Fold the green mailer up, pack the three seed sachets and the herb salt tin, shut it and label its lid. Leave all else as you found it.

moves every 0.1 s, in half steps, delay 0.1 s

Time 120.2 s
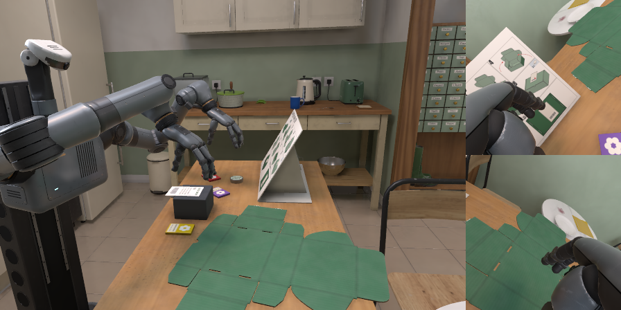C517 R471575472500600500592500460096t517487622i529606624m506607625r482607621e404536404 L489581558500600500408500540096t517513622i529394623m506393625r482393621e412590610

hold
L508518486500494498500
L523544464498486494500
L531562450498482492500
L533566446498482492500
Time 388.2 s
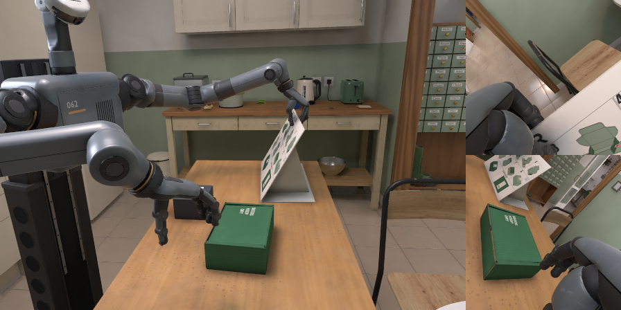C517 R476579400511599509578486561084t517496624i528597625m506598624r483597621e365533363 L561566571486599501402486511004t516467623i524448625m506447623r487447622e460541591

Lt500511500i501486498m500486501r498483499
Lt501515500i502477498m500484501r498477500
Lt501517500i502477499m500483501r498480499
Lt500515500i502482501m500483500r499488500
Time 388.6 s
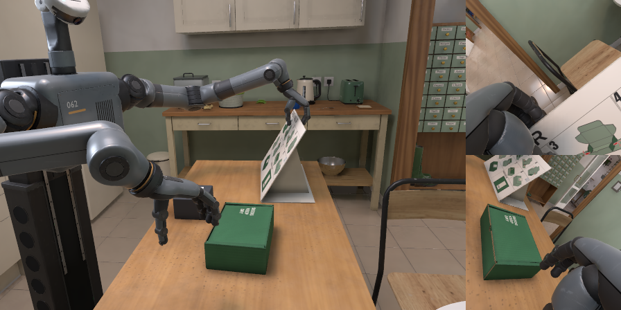C517 R476579400511599509578486561084t517496624i528597625m506598624r483597621e365533363 L561566571486599501402486511032t517479623i526430623m506432624r485428622e459541591

Lt500509500i501491501r499491499
Lt500503500i500497501
Lm500497500r500497500
Lr500499500
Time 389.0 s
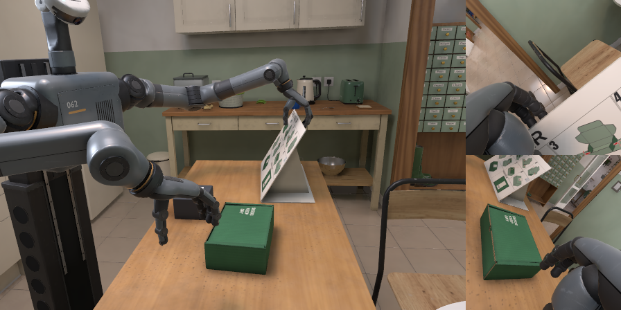C517 R476579400511599509578486561084t517496624i528597625m506598624r483597621e365533363 L561566571486599501402486511056t517490623i527417624m506418624r484417621e459541591

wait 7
L502492499
L510472498
L516454498
L516444498
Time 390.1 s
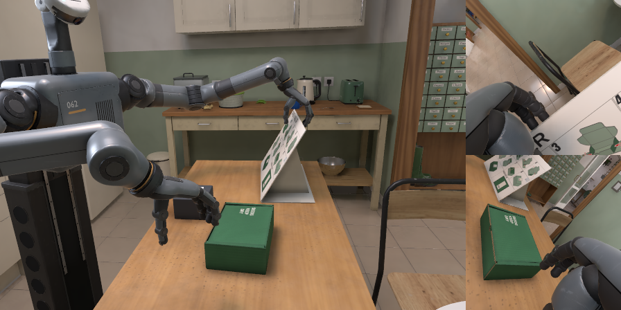C517 R476579400511599509578486561084t517496624i528597625m506598624r483597621e365533363 L561563571486599501402486511056t517490623i527417624m506417624r484417621e461540590

L504446499499500498500
L470454505498500494500
L437464509498500490500
L414474511499500487500
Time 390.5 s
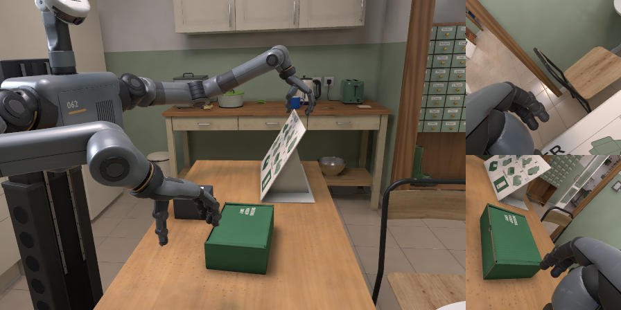C517 R476579399511599509578486561084t517496624i528597625m506598624r483597621e365533363 L561552570488599501401488511056t517490623i527417624m506417624r484417621e462536590

L407480510499500487500
L409484507498500488500
L419486506498500490500
L455492505
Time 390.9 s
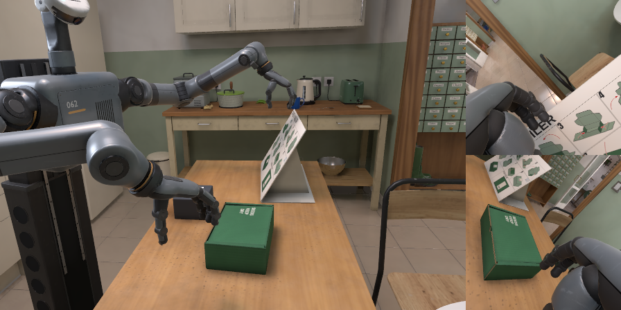C517 R476579400511599509578486561084t517496624i528597625m506598624r483597621e365533363 L543548573498600500401498511056t517490623i527417624m506417624r484417621e443539603

L484498504
hold
hold
hold
